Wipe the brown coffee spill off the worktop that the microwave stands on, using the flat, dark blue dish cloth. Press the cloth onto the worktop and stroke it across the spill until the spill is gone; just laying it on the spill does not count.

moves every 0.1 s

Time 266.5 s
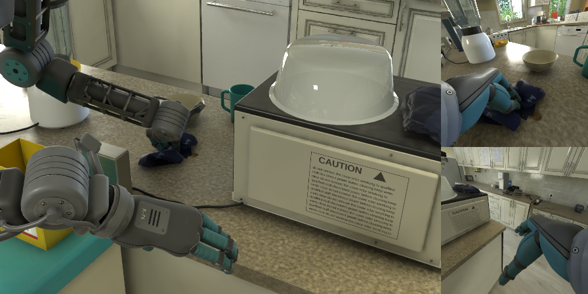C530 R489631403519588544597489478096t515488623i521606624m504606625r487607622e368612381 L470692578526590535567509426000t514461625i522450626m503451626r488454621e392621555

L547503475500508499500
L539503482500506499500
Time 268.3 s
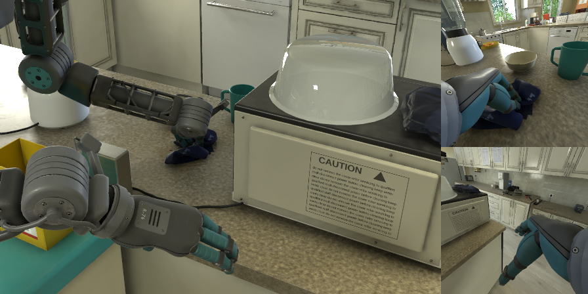C530 R489631403519588544597489478096t515488623i521606624m504606625r487607622e368612381 L486693584528590534563509423000t514461625i522449626m503451626r488456619e403624554

L528503492r500501500
L508503504
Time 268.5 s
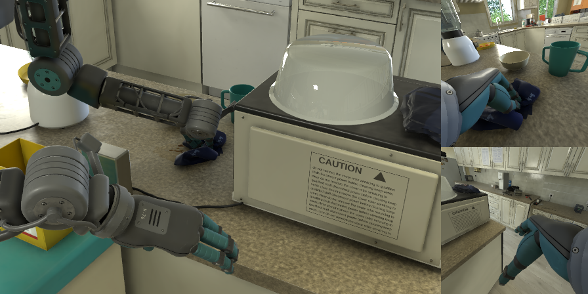C530 R489630403519588544597489478096t515488623i521606624m504606625r487607622e368612381 L492693582529590533561509421000t514461625i522449626m503451626r489457619e408625553

L489503514499498499500r500501500
L471504524500495499500
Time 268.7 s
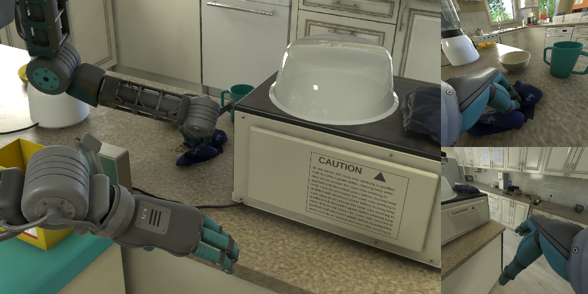C530 R489630402519588544597489478096t515488623i521606624m504606625r487607622e368612381 L490693585529590533562508422000t514461625i522450626m503451626r489458619e407624553

L458504529500492500500
L451504529500492501500
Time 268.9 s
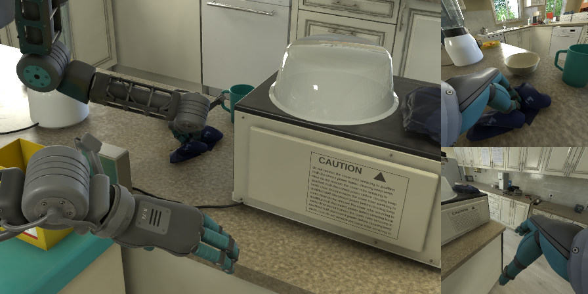C530 R489630403519588544597489478096t515488623i521606624m504606625r487607622e368612381 L481693591528590534567508426000t514461625i522450626m503451626r489459619e401623555

L452505526500492501500
L459505519500493501500
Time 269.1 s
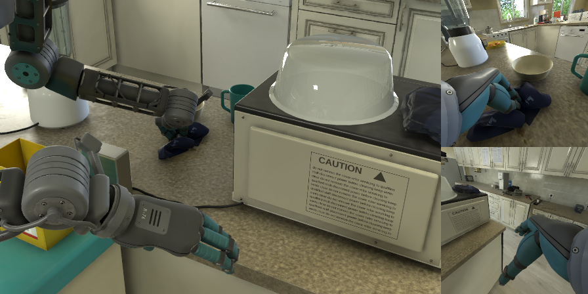C530 R489630403519588544597489478096t515488623i521606624m504606625r487607622e368612381 L472693596526590536571508430000t514461625i522450626m503451626r489459618e395622555

L470505511
L489504498
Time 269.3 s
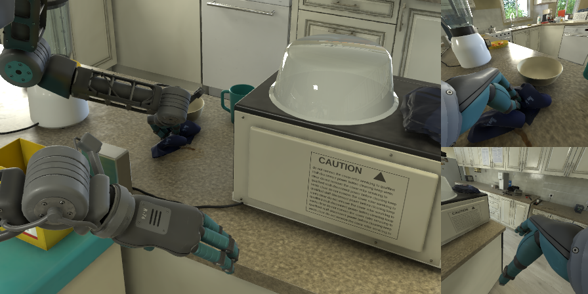C530 R489630403519588544597489478096t515488623i521606624m504606625r487607622e368612381 L468693598525590536572508431000t514461625i522450626m503451626r489459618e391621555

L508504487500502501500
L526505476500505500500
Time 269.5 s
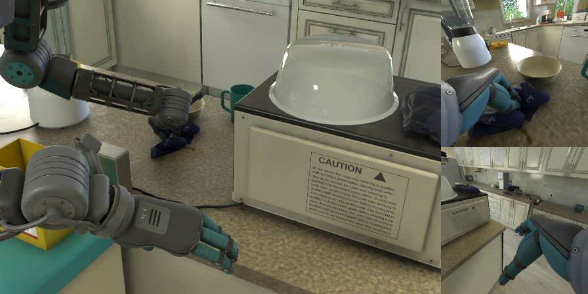C530 R489631403519588544597490478096t515488623i521606624m504606625r487607622e368612381 L470693596525590536570509430000t514461625i522449626m503450626r489458619e391621554

L539504468500508500500
L545504465499508500500
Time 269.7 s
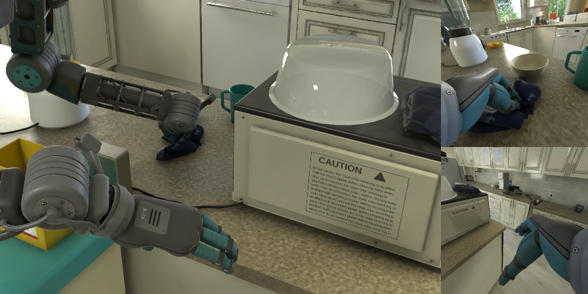C530 R489631403519588544597489478096t515488623i521606624m504606625r487607622e368612381 L477693591527590535567509427000t514461625i522449626m503450626r489458619e396623552

L543504467499508500500
L533504471500506499500
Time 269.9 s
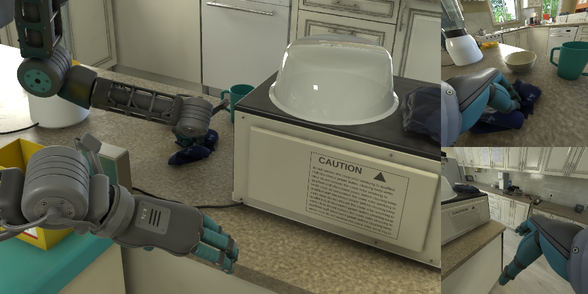C530 R489631403519588544597489478096t515488623i521606624m504606625r487607622e368612381 L488693583529590533562509422000t514461625i522449626m503450626r489458619e403625550

L520504477500504499500
L504504487
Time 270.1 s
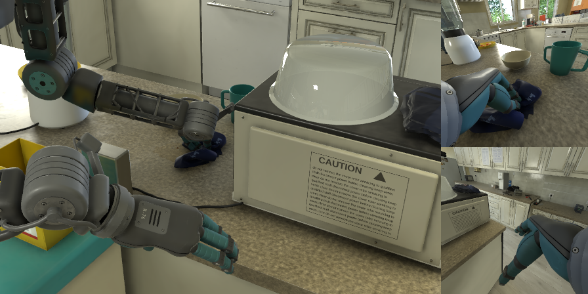C530 R489631403519588544597489478096t515488623i521606624m504606625r487607622e368612381 L491693580530590533561509421000t514461625i522449626m503450626r489458619e406626548

L490504497499499500500
L477504505499497501500
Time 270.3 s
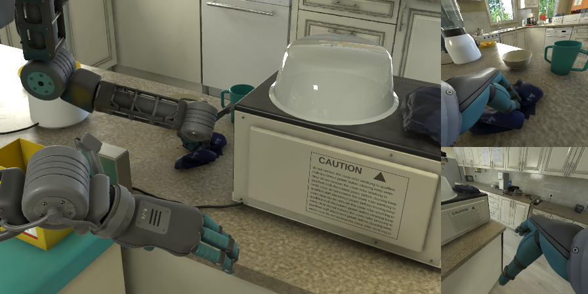C530 R489630403519588544597489478096t515488623i521606624m504606625r487607622e368612381 L489693579530590533561508422000t514461625i522449626m503451626r489458619e405626548

L467504512499495501500
L460505518500494501500
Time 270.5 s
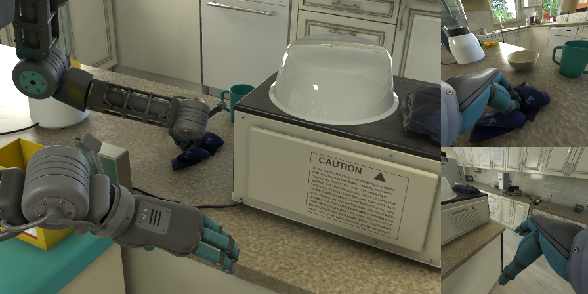C530 R489630402519588544597489478096t515488623i521606624m504606625r487607622e368612381 L482693582529590533564508424000t514461625i522450626m503451626r489459619e401625548

L455505521500493501500
L450505524500492501500
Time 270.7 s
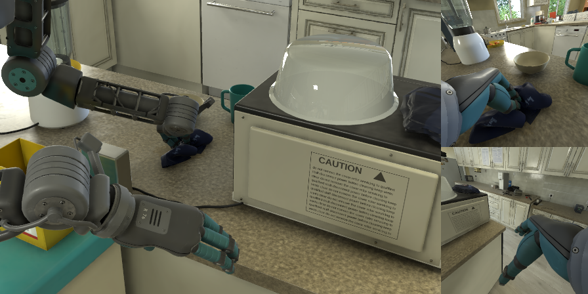C530 R489630403519588544597489478096t515488623i521606624m504606625r487607622e368612381 L474693586527590535568508427000t514461625i522450626m503451626r489459619e395623548

L447505526500492501500
L446505527500494501500
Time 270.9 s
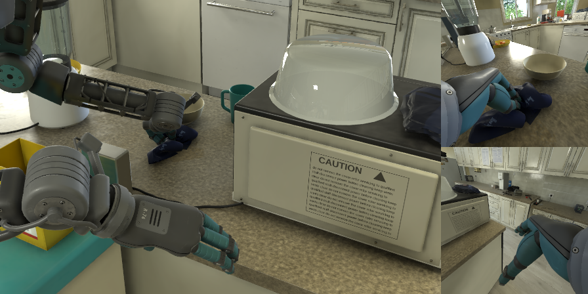C530 R489630403519588544597489478096t515488623i521606624m504606625r487607622e368612381 L464693592525590536572508431000t514461625i522450626m503451626r489459619e388621549

L447505526
L449505525
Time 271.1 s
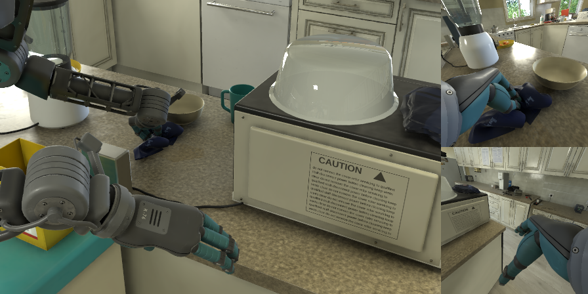C530 R489630403519588544597489478096t515488623i521606624m504606625r487607622e368612381 L454693597525590536573508432000t514461625i522450626m503451626r489459618e380618549

L452505523
L458504520
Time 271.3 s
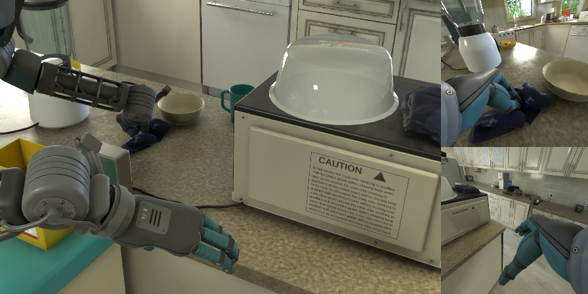C530 R489630403519588544597489478096t515488623i521606624m504606625r487607622e368612381 L445692602525590536573508432000t514461625i522450626m503451626r489459618e373614549

L464504516
L472504512
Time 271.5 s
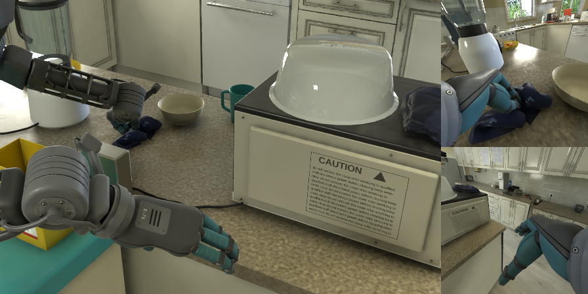C530 R489630403519588544597489478096t515488623i521606624m504606625r487607622e368612381 L439692605525590536573508432000t514461625i522450626m503451626r489459618e369611549

L479504507
L487504503
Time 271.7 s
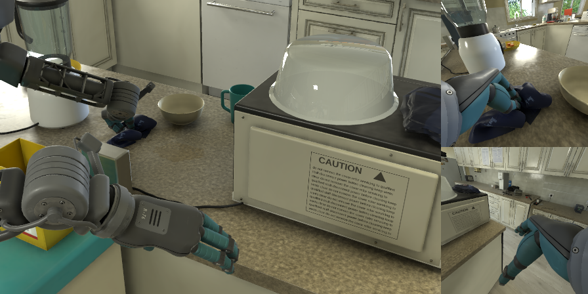C530 R489630403519588544597489478096t515488623i521606624m504606625r487607622e368612381 L436692606525590536573508432000t514461625i522450626m503451626r489459618e366610549

hold
hold
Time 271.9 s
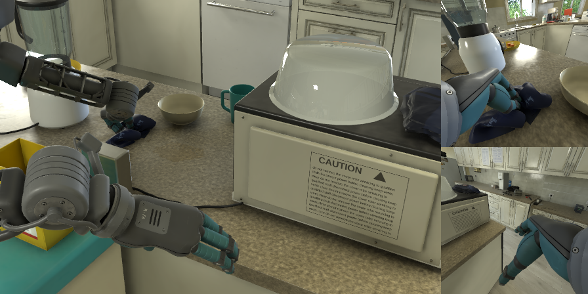C530 R489630403519588544597489478096t515488623i521606624m504606625r487607622e368612381 L436692606525590536573508432000t514461625i522450626m503451626r489459619e366609549

Lt505464481i496520490m502514492r500498501
Lt503479492i498506498m500496500r498486506
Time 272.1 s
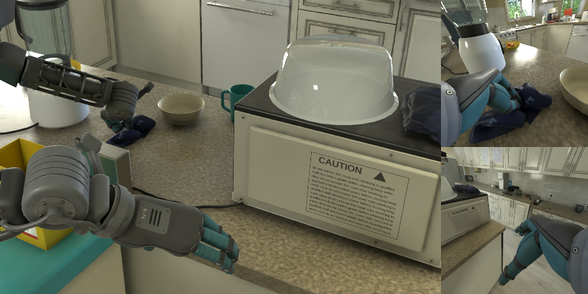C530 R489630403519588544597489478096t515488623i521606624m504606625r487607622e368612381 L436692606525590536573508432000t514461625i523449626m504450626r489458619e366609549

Lt501522503i501470503m500464503r495453508
Lt502543501i502451500m500445500r496443504
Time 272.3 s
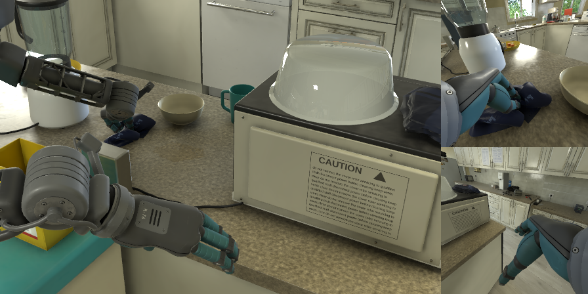C530 R489630403519588544597489478096t515488623i521606624m504606625r487607622e368612381 L436692606525590536573508432017t515467626i523436629m503433628r488444623e366609549

Lt502548500i500449497m501449498r499440500
Lt501532497i498469495m502468494r502452494
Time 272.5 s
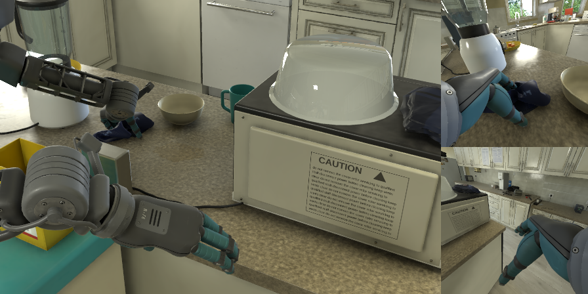C530 R489630403519588544597489478096t515488623i521606624m504606625r487607622e368612381 L435692606524590536573508432077t516496627i524406628m504401628r487412625e366609549

Lt499517496m501490497r502469491
Lt499508498m500499500r502484494
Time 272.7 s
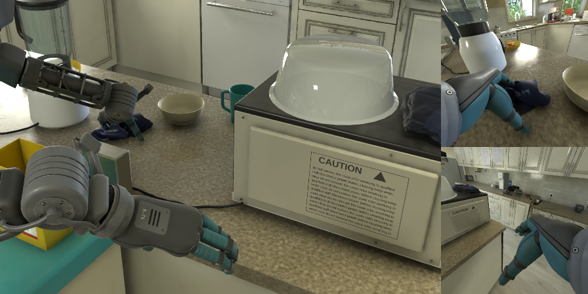C530 R489630403519588544597489478096t515488623i521606624m504606625r487607622e368612381 L435694606524590536573508432096t516510624i521395624m505391624r489385618e366610549

Lm499503501r499501501
Lr498510504
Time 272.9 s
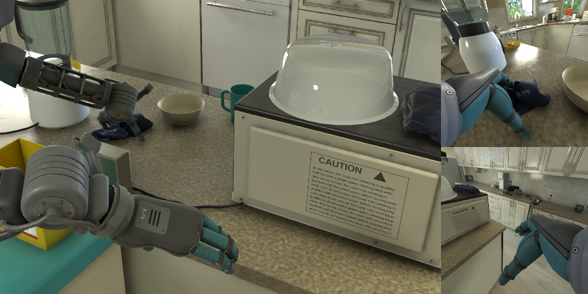C530 R489630403519588544597489478096t515488623i521606624m504606625r487607622e368612381 L435693606524590536573508432096t515512623i521395624m504392625r489382617e366610549

hold
Lr499505502
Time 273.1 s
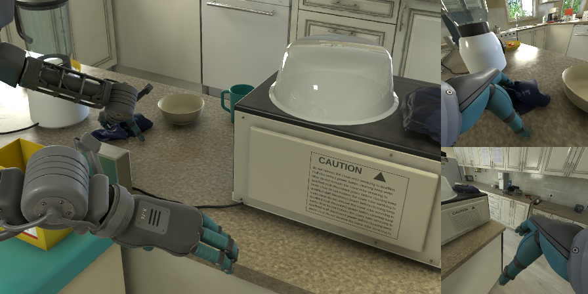C530 R489630403519588544597489478096t515488623i521606624m504606625r487607622e368612381 L435693606524590536573508432096t515513623i521395624m504393625r487392621e366610549

Lr500502501
L500495500e498497506
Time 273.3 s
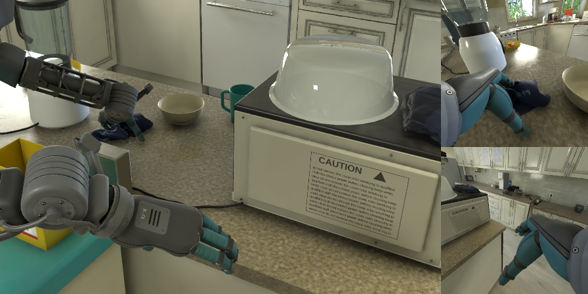C530 R489630402519588544597489478096t515488623i521606624m504606625r487607622e368612381 L435693606524590536573508432096t515512623i521395624m504393625r487393621e366610549

L500488500e495492514
L500481500e492488519
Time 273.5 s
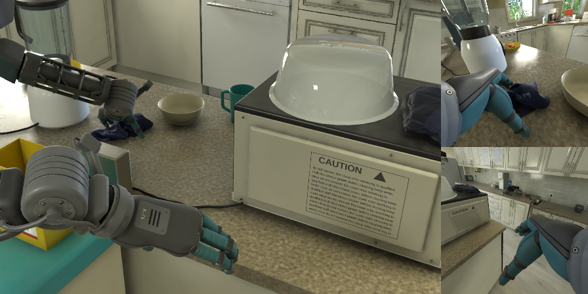C530 R489630403519588544597489478096t515488623i521606624m504606625r487607622e368612381 L435690606524590537573508432096t515512623i521395624m504393625r487393621e365608552

L499476499e491485521
L498470497501500499500e489481523
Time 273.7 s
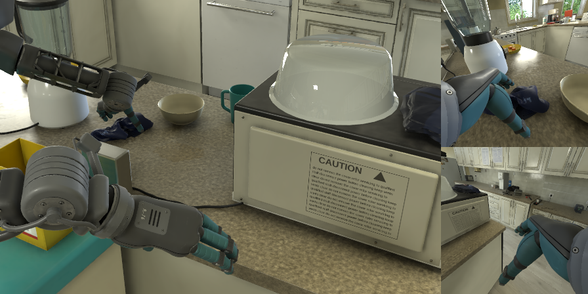C530 R489630402519588544597489478096t515488623i521606624m504606625r487607622e368612381 L435684606524590537573508432096t515512623i521395624m504393625r487393621e363605556

L497465496503500498500e488476526
L496465494505500497500e489474527
